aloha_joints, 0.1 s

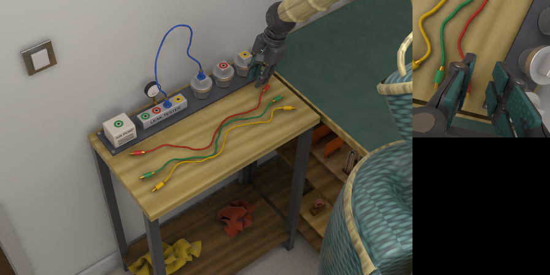R joints 132 -3 18 94 0 -31 79, 795 24 87, 8 22 -97, 90 41 17, 26. Torso joints 580. Camera -449 558 1389, 62 -18 -76, -31 -95 -2
[2.310, -0.059, 0.322, 1.648, -0.002, -0.543, 1.376, 0.23, 0.580]

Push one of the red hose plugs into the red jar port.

[2.284, -0.120, 0.279, 1.592, -0.059, -0.641, 1.341, 0.23, 0.580]
